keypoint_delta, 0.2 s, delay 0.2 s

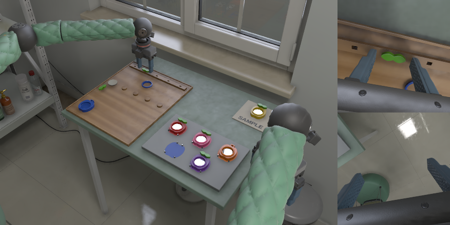R 241 726 529, 0 100 0, 57 0 -82, 110. L -134 957 1373, 0 100 0, 80 0 -60, 59. Camera 995, -2 67 74, 100 2 0

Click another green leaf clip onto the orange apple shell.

R500500500500500500500500500 L500506500501499500501499500
